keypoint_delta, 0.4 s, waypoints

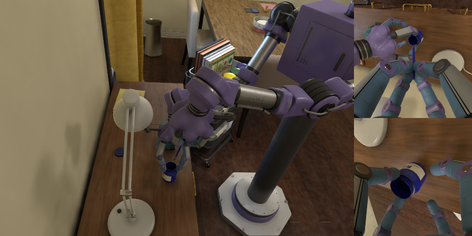R 47 846 636, 0 87 -50, 70 36 62, 84, tips 0 -47 178, 57 0 178, 0 57 179, -33 -1 177. L 68 609 560, -12 96 25, 76 25 -60, 2, tips 0 13 179, 12 1 178, 0 -8 179, -10 0 179. Camera 926, 5 68 73, 100 -8 0

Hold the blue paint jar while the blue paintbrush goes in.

R500500500503501504497498498t500504499i499500500m500500500r505496498 L496564507496499505503501500t500490494i492504496m498509495r512504493
